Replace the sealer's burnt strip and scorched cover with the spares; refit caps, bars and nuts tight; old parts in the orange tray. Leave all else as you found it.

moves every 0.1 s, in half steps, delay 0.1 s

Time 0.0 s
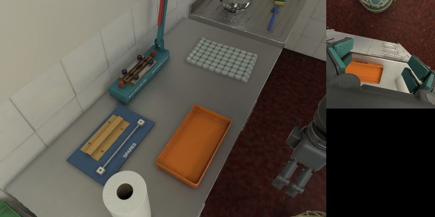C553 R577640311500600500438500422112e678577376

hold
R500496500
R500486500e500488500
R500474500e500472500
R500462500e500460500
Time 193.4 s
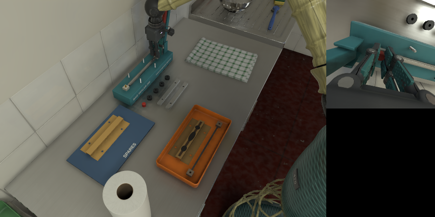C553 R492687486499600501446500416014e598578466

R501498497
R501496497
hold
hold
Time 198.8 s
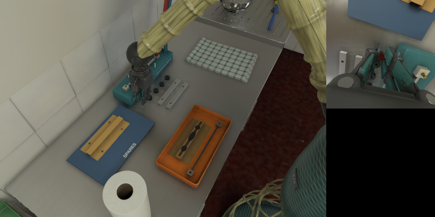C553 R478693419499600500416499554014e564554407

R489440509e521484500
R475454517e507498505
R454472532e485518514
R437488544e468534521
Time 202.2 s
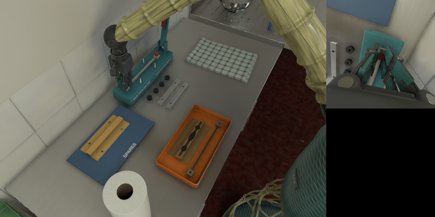C553 R459686433500600500416500554014e557563412

R502508499
R502516499
R502524499
R502532499
R502534499
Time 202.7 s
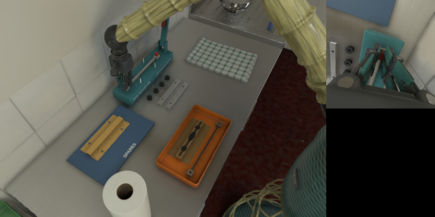C553 R459686433500600501416499554014e556563412

hold
R502528499
R502518499
R502508499
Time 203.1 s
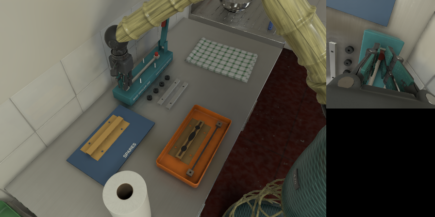C553 R459686433499600501416499554014e556564412

R503500498
hold
hold
R502498499500500500500
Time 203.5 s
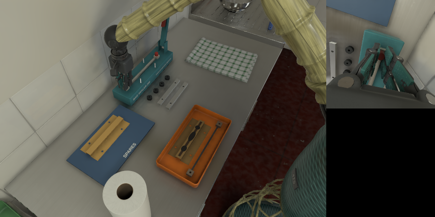C553 R459686433500600500416500554014e557563412

hold
hold
hold
R502498499500500500500
hold
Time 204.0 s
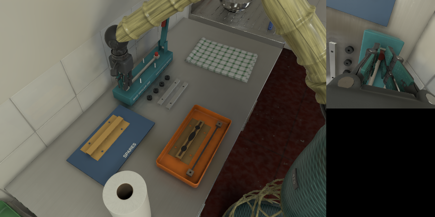C553 R459686433499600500416499554014e557563412

hold
hold
R500498500500500500514
hold
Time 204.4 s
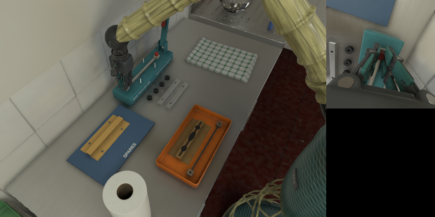C553 R459686433499600501416499554014e557563412

hold
hold
R501498497499500498500
R501484497
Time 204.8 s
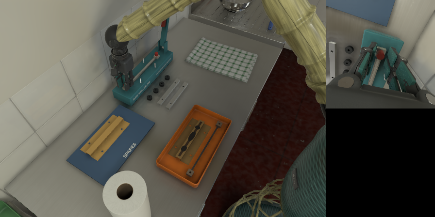C553 R459686433499600500416499554028e557563412

R500472493499500498510
R494468474
R484474449
R473486423
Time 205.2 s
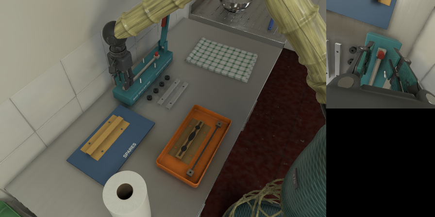C553 R457680428500600500416500554038e557560408

R467494404e476500447
R465498396e474504443
R464500394500502500500e472506440
R464500394e473506437
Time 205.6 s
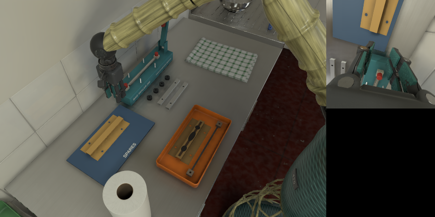C553 R450680406500600500416500555038e552561395

R465502396e474510439
R468506401e474514443
R472514412e475516450
R480532438e475520466
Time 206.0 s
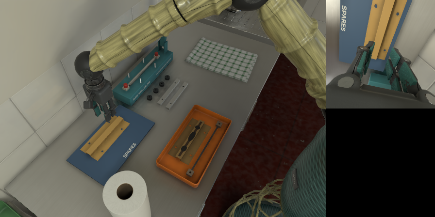C553 R444680387500600500416500555038e547563385

R488546463500502500500e476524482
R495548484
R500540496
R502522499
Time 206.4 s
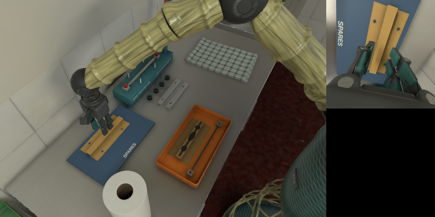C553 R441690380501600500417500556038e542567380

hold
hold
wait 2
R500502500
R499518498
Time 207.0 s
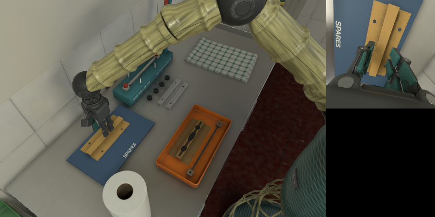C553 R441691380500600500417500555038e541569380

R500536496
R500544496500498500500
R501540497
R500522500
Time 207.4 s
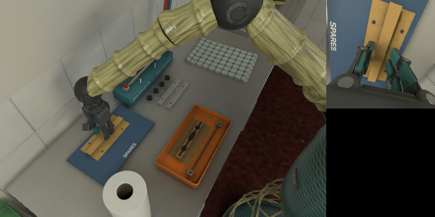C553 R441698379501600500416500555038e539572379

hold
hold
R502500499500500500479
hold
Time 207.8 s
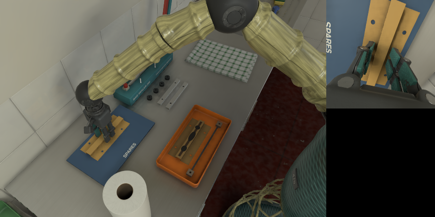C553 R441701379500600500416500555038e538573379

R500500500
hold
hold
hold
R500476500
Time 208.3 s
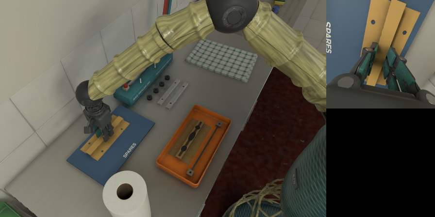C553 R441701379500600500416500555024e538573379

R501450502
R503426505e528466509
R507416512
R513426530
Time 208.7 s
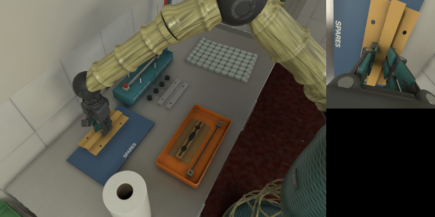C553 R442689380500600500416500555024e541568380

R520444546
R528466567
R537486583500500500500e530480555
R540496592
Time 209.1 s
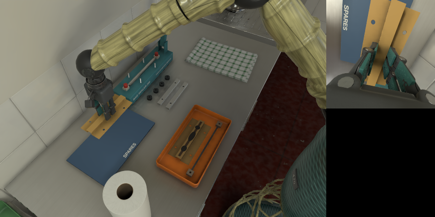C553 R448679395500600500416500555024e550560389

R542498596
R542498596
R541498594e532492558
R541500599e532496562
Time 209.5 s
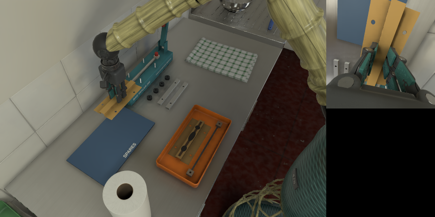C553 R456678415500600500416500555024e557558401

R543500598
R542500596500498500500
R541498594
R541498594e532502555
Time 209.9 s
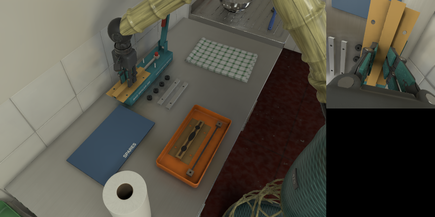C553 R464679434500600500416500554024e562557411

R540498592e532504555
R538502584e527506547
R532502571e522508538
R523506551e513508527
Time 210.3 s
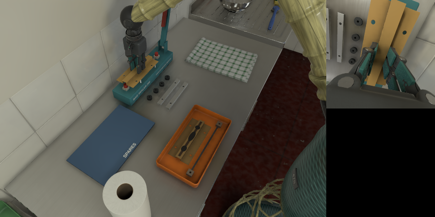C553 R473679453500600499416500554024e569558423

R515508533e507506519
R506506515
R502502503
hold
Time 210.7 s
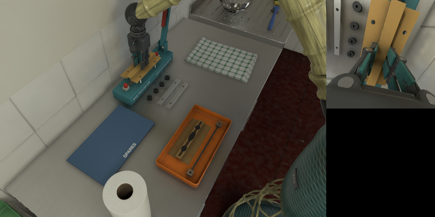C553 R475681460500600500416500554024e571559427

hold
R500500500
R500502500
R501506497
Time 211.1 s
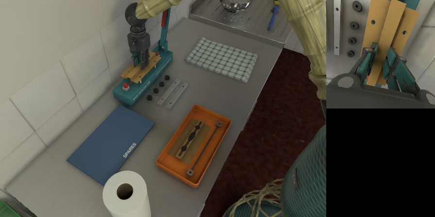C553 R475681460500600500416500554024e571559427

R501508497
R501508497
R500510500
R500510500
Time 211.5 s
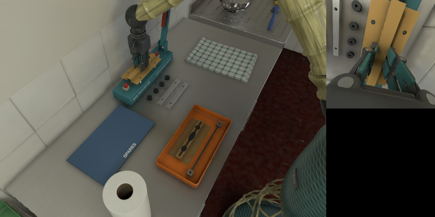C553 R476683460500600500416500554024e571560427

R500510500
R501508497
R501508497
R500508500
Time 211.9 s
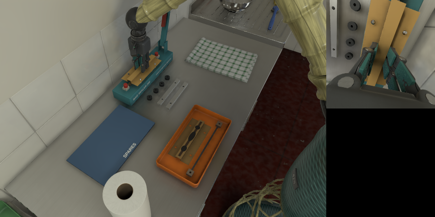C553 R475685460500600500416500554024e570561428

R500510500
R500510500
R501510497
R501508497
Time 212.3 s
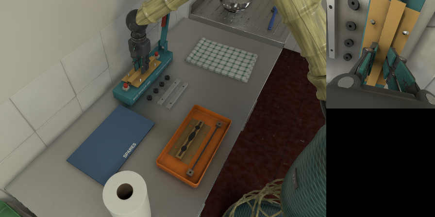C553 R475688460500600500416500554024e569562428

R500508500
R500506500
hold
R499498498
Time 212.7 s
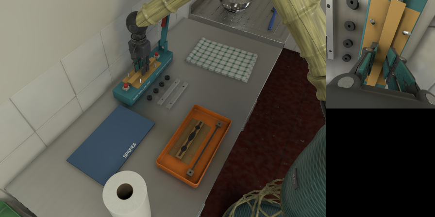C553 R475689460500600500416500554024e568563428

hold
hold
hold
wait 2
R502500499500500500510
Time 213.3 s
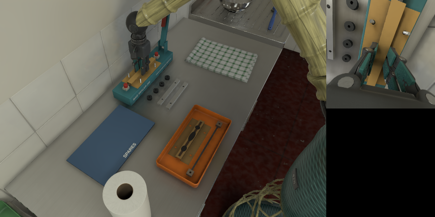C553 R475689460500600500416500554024e568563428

R502500499500500500508
hold
hold
R499494498
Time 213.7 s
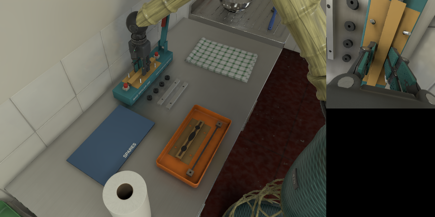C553 R475689460500600500416500554032e568563428

R499478498
R504462495
R520456486
R540462474
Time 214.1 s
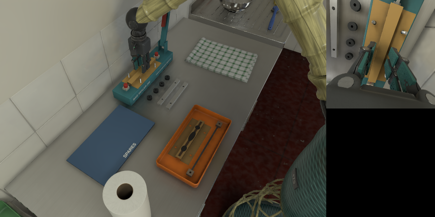C553 R476684459500600500416500554032e570561427

R564476458e549452481
R582488445e556448477
R590496440e557448474
R587502442e551456472
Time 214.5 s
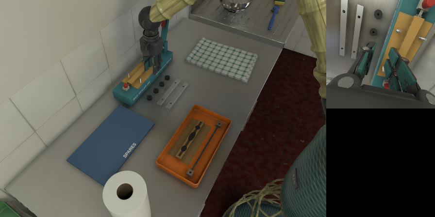C553 R493680448499600500416499554032e583547421

R574512452e538468478
R557530462e518484487
R534548478e491504501
R514560492e472518507
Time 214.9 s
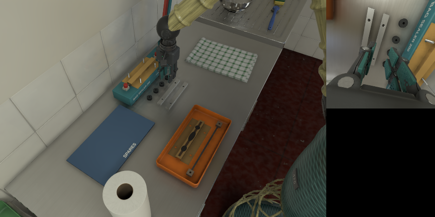C553 R505684440499600500416499554032e588543418

R503554498e470522508
R502538499e477518509
R501518497e489510504
Re497504502
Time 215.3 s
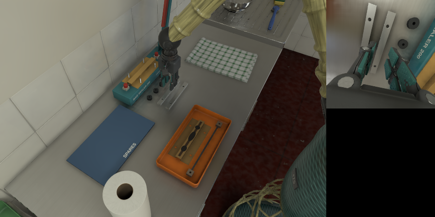C553 R506694440500600500416500554032e583547419

hold
hold
R500516500
R499534498
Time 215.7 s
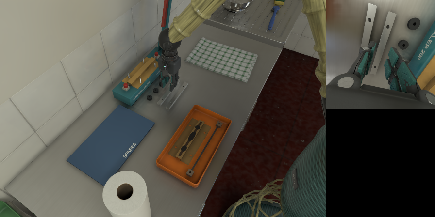C553 R506695440500600500416500554032e583547419

R499540498
R499534498
R502520499
hold
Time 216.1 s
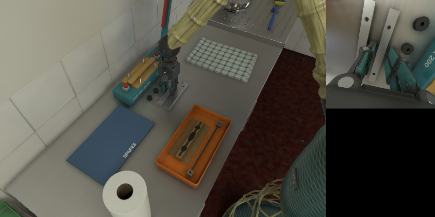C553 R506703440500600500416500554032e578551420

hold
R499500498502500499481
hold
hold
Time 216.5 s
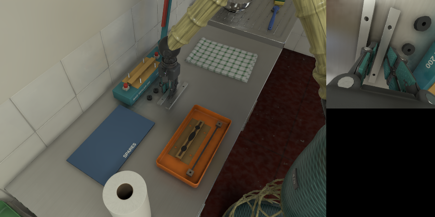C553 R506703440500600500416500554019e577551420

hold
hold
hold
hold
R500486500
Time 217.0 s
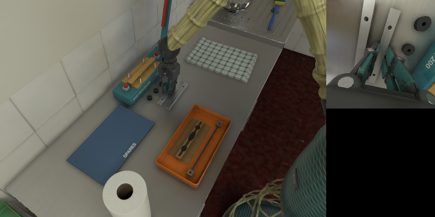C553 R506703440500600501416500554018e576551420

R500468500e523486503
R502448499e535478500
R500434500e540472493
R491426505e538472489
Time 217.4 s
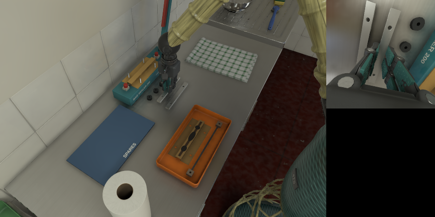C553 R506697440500600501416500554018e581548420

R478424510
R462438522
R447460536
R428482547
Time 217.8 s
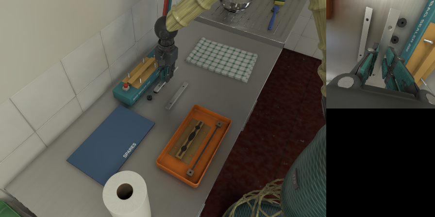C553 R502682442500600501416500554018e587544418

R416496554e454546532
R412500556
R415500557
R424502549
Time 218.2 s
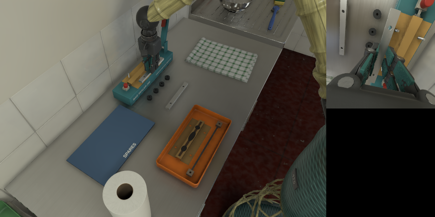C553 R485679454501600500416501554018e577553423

R434504541
R451506531
R468508521e480528517
R485504511e492516514
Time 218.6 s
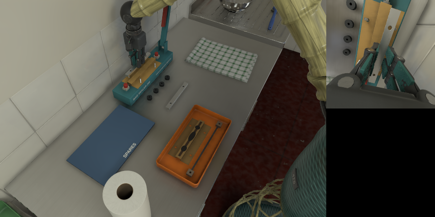C553 R470681464501600500416501554018e566564428

R497500502e499504505
hold
hold
hold
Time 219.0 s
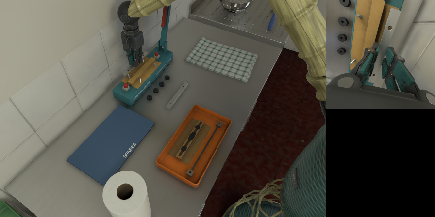C553 R469681464500600501416500554018e566564428

R499502498
R501504497498500501500
R501506497
R501506497
